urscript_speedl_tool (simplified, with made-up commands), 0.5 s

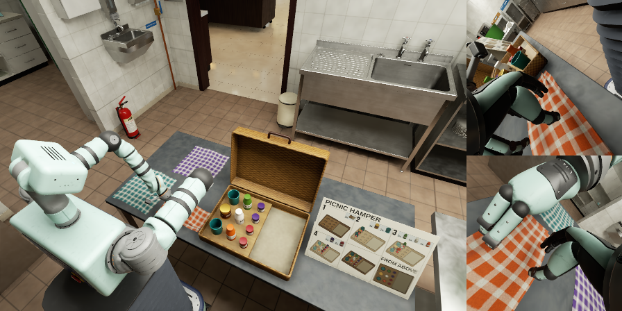R -302 1092 773, -1 100 0, -88 -1 47, 44, tips 12 11 105, 18 67 105, 3 68 106. L -340 1092 702, 0 100 0, -89 0 46, 44, tips 13 -11 105, 18 -68 105, 3 -68 106. Base. Camera 1944, -3 70 71, 100 5 0

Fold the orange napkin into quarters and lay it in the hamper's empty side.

right: speedl(in_tool([0.005, -0.001, 0.019, 0.00, -0.01, -0.02]), a=5)
right: rq_move(117)
right: set_thumb([0.000, 0.000, 0.000])
right: set_index([0.000, 0.000, 0.000])
right: set_middle([0.000, 0.000, 0.000])
left: speedl(in_tool([0.003, 0.000, 0.019, 0.00, -0.01, -0.01]), a=5)
left: rq_move(117)
left: set_thumb([0.000, 0.000, 0.000])
left: set_index([0.000, 0.000, 0.000])
left: set_middle([0.000, 0.000, 0.000])
set_base([0.000, 0.000, 0.000])
